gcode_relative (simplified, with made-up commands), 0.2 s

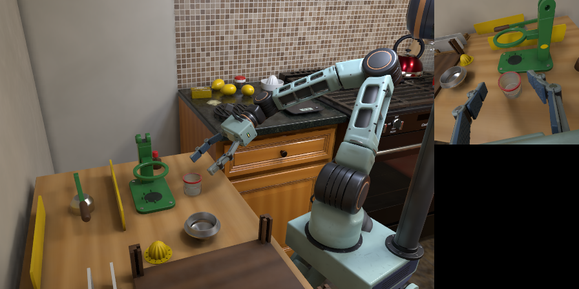R 216 -359 95, 86 4 -50, 4 -100 0, 86. Base. Camera 711 461 618, -50 -75 -43, -84 55 1

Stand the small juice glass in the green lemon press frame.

G91 G1 X14.6 Y-0.7 Z-23.2 A0.0 B0.0 C0.0 S81.1
